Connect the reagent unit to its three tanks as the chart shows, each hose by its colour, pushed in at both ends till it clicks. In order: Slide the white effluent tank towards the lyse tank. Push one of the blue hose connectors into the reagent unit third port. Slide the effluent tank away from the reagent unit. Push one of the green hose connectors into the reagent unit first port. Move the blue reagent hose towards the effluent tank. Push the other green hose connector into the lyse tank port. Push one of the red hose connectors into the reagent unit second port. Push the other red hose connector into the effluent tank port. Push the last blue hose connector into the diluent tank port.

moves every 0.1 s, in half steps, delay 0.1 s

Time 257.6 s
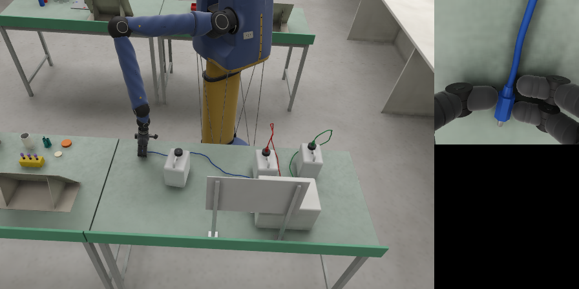C547 R402895602489599500504501400013t500481658i515518658m485515661e387714652

Rt500498500i500497502m500500499
Ri500497502
Ri500497502
Rt500499501i500497502
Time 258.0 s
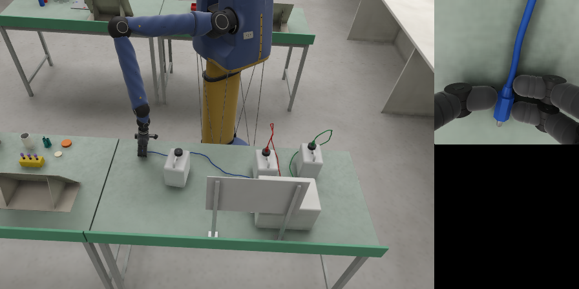C547 R402895602489599500504501400013t500479658i515515658m485515660e387714652

Ri500497502
Ri500497502
hold
Ri500497501
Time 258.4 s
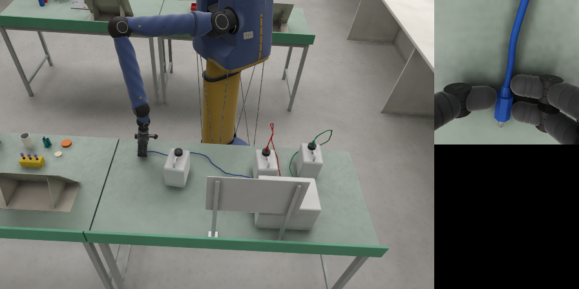C547 R402895602489599500504501400013t500479658i515512659m485516660e387714652

hold
Ri500497501
hold
Rt500504499i500499500m500498499
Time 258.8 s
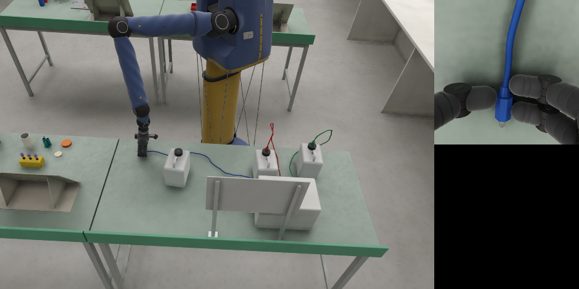C547 R402895602489599500504501400012t500479658i515511659m485516660e387714652

Rt500512495i500494497m500491496
Rt500518490i500488494m500486492
Rt500519489i500486493m500484491
hold
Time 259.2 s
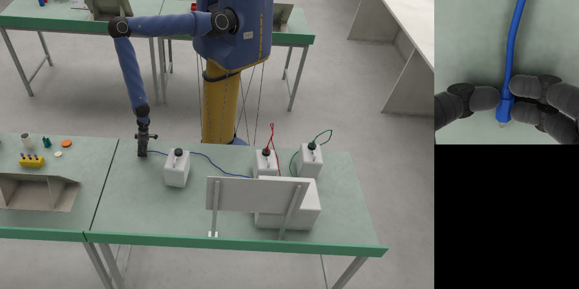C547 R402895602489599500504501400008t500483657i515511657m485515659e387714652

hold
Rm500484492
hold
hold
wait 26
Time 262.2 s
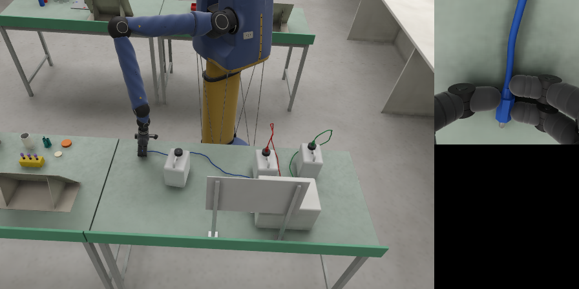C547 R402895602489599500504501400007t500483657i515511657m485515660e387714652

hold
hold
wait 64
R503480505e496498507
R505454503500500498500e491484525
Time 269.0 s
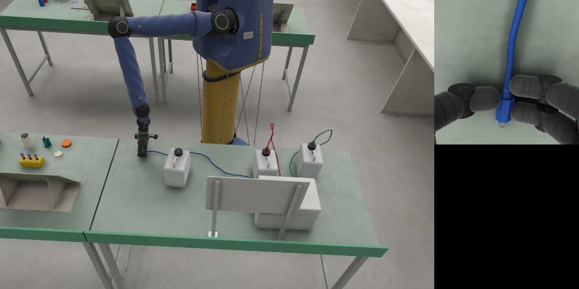C547 R402895602489599500504501400007t500483657i515511658m485515660e387714652

R513424496495502493500t500517491i500486494m500485492
R520404492492504488500t500514493i500489495m500487494
R534400484486508479500t500515492i500488494m500486493
R546404474482512470500t500517491i500486493m500484492
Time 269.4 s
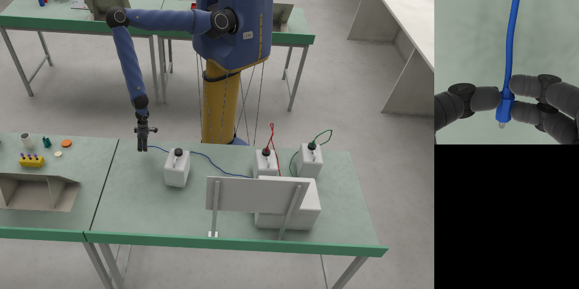C547 R406879600494600496502497400008t500483657i515512659m485515660e385706661

R551418469479514461500t500519489i500484492m500483491e482470580
R556426464478514457500e480488582
R556432462476514455500m500482490e478506579
R559434461479514453500
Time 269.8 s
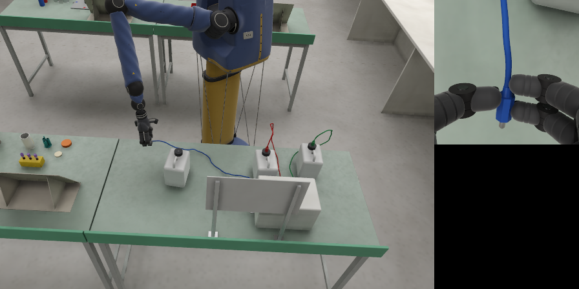C547 R418862593519596481490483402007t500483657i515511660m485515661e381697678

R561436461479514451500
R562440463480512449500
R563440462480512447500
R563440462482512447500
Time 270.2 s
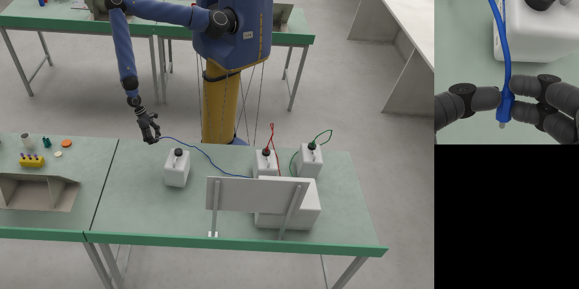C547 R431850585547581466473477407007t500483657i515511660m485515660e377701693

R563442460484510448500
R561446459483508450500
R559450461485508450500
R558452465487506453500e488586508
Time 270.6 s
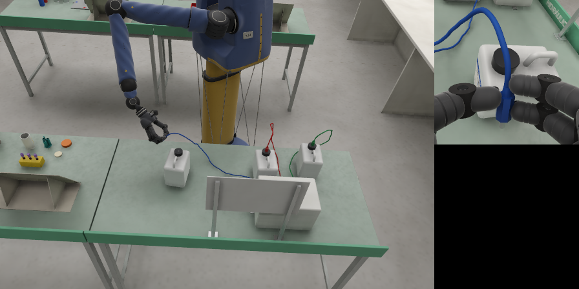C547 R444838576569557454458479412007t500483657i515511660m485515660e373714702

R556458466489504455500
R551466469488502459500
R549474469490502459500
R544494472491502464500t500517490i500485492m500484491
